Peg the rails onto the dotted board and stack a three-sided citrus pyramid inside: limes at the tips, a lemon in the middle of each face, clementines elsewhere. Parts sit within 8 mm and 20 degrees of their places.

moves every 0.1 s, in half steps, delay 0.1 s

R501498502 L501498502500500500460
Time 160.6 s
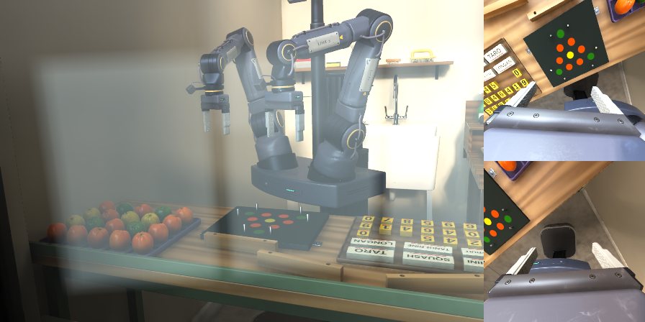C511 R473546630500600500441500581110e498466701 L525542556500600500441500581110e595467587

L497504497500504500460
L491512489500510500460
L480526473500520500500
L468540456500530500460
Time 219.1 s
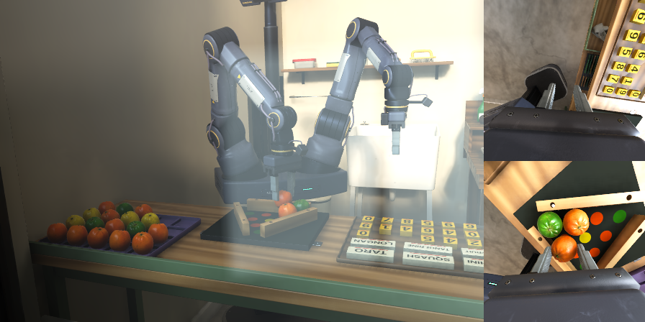C511 R524588562499600500421499439051e483474599 L614562586500600500470500405036e605466655

R498516501
hold
hold
hold
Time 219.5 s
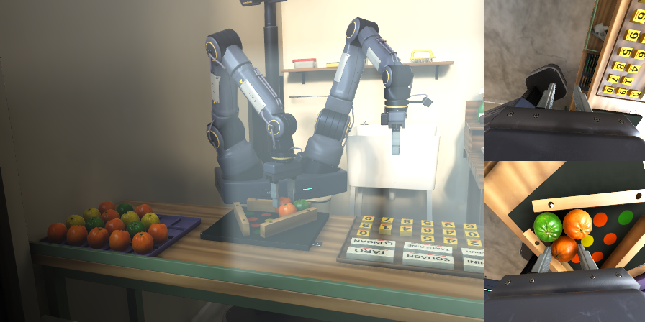C511 R524592562499600500421499439051e485475597 L614562587500600500470500405036e605466655

hold
hold
R497498502
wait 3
R498498501499500498511
hold
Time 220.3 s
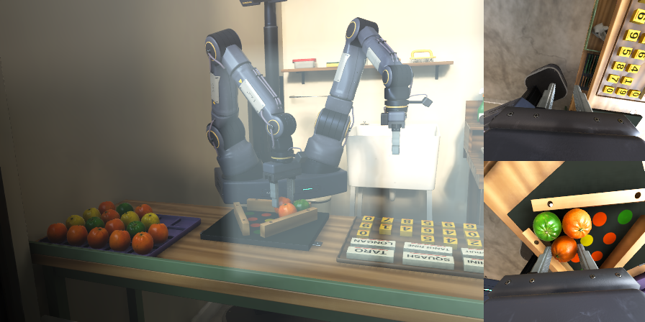C511 R523592562500600500421499439051e484475597 L614562587500600500470500405036e605466655

hold
hold
R498490501
R497472502
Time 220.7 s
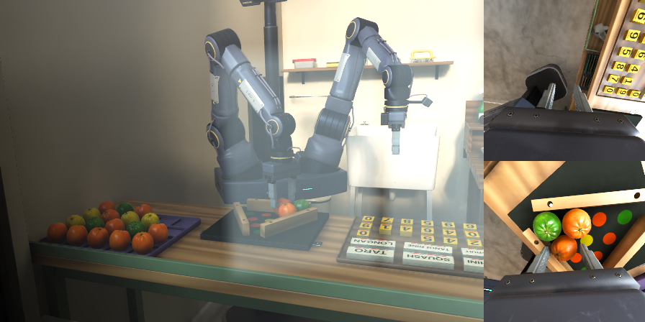C511 R523592562500600499421500439062e484475598 L614562587500600500470500405036e605466655

R474460499
R440458495500502500500
R406472492502504499500
R385488487500504500500
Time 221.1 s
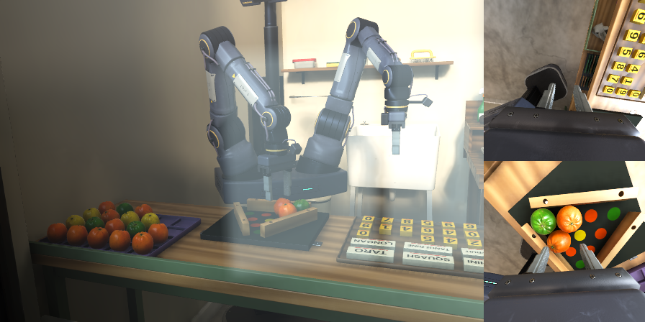C511 R518586562500600499421500439062e478472602 L614562587500600500470500405036e605466655

R377502487501504502500
R376504485501504502500
R372504485500504500500
R375504486500504500500
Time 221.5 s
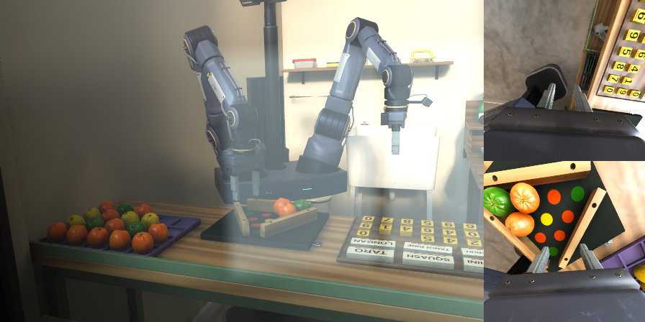C511 R493585559500600500419500441062e465471607 L614562587500600500470500405036e605466655

R375506486500506500500
R375506486
R373504487498504501500
R377504487499504503500
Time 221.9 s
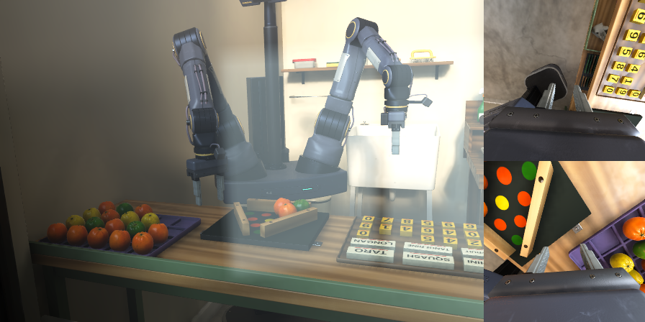C511 R467586555501600500417501444062e457472610 L614562587500600500470500405036e605466655

R377504487499504503500
R379504486500504500500
R395504489500504500500
R413502492
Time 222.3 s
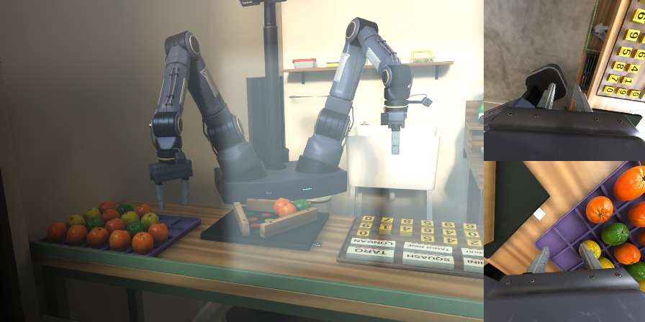C511 R442587552501600500416501446062e451475609 L614562587500600500470500405036e605466655

R440502495
R464500497498502501500
R483498498
R494498501
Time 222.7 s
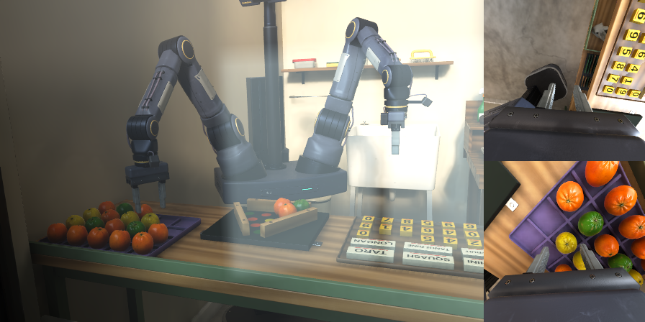C511 R428588551501600500415501448062e447478607 L613562586500600500470500405036e605466655

hold
hold
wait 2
R504498502
hold
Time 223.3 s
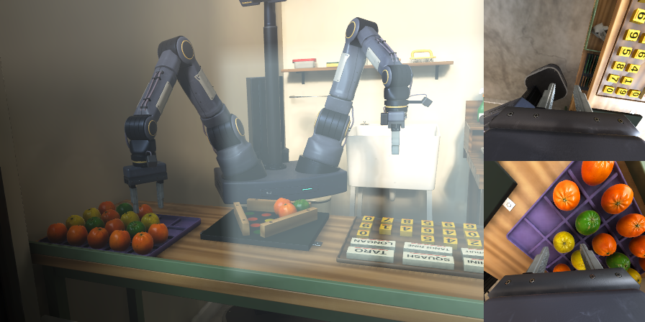C511 R427588551500600500415500448062e447478607 L614562587500600500470500405036e605466655

hold
hold
R501512502
R501524502
R501536502
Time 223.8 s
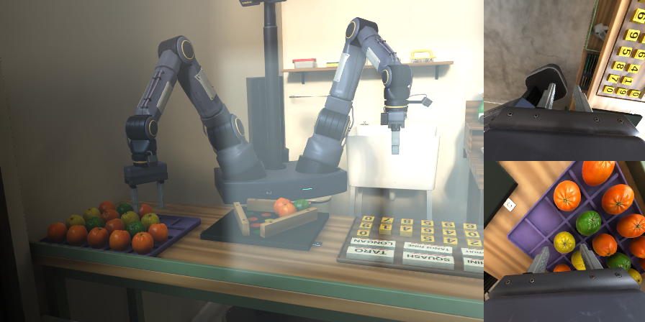C511 R427588550500600499415500448062e447478606 L614562587500600500470500405036e605466655

R501538502500500500496
R502534503
R501526502
R499514503
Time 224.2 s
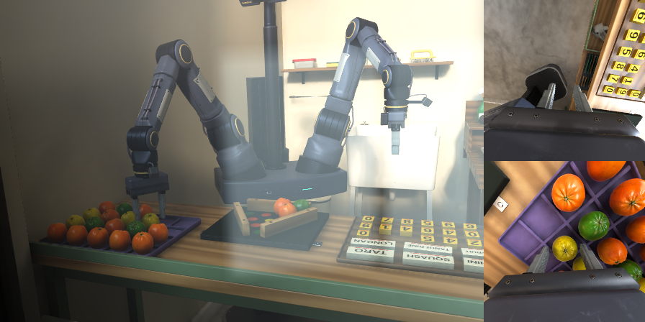C511 R428596551500600500415500448062e446481602 L614562586500600500470500405036e605466655

R499504503500500500496
R501498502
R501498502500500500496
hold
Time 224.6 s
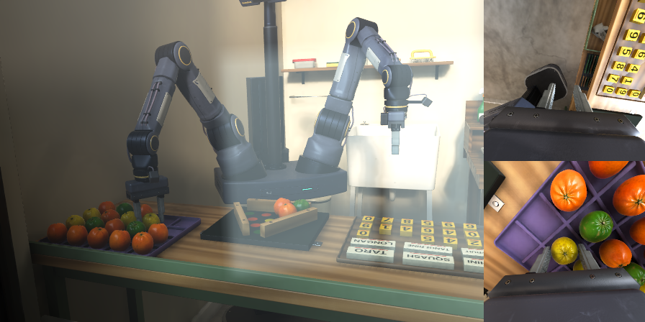C511 R427598551500600500415500448055e445482601 L613562587500600500470500405036e605466655

hold
hold
R501498502500500500496
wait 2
R501484502
R503466501500498500500
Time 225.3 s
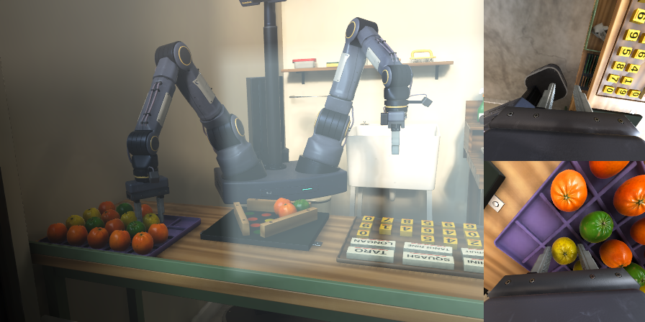C511 R427598551500600500415500448052e445482601 L614562587500600500470500405036e605466655

R513444502498484501506
R531432503500468500500
R567436505500458500500
R600450505500454500500
